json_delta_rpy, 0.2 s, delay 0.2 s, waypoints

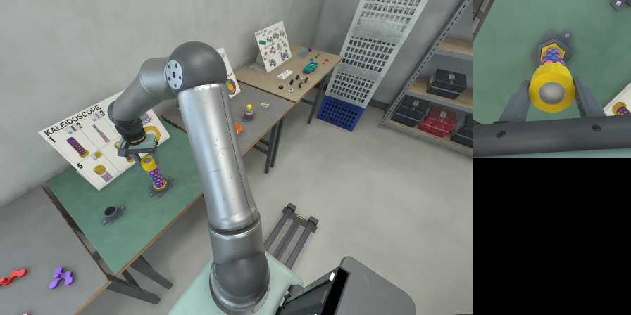R 540 -82 971, 0 0 -100, 73 68 0, 51. Base. Camera -19 88 1537, 41 -52 -75, -79 -62 0

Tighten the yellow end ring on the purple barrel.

{"arm": {"position": {"x": 0.5, "y": 0.8, "z": -0.5}, "rotation": {"roll": -0.2, "pitch": -0.1, "yaw": -49.4}, "grip": 0.40}, "base": {"forward": 0.0, "left": -0.4, "turn_left": 0.0}}
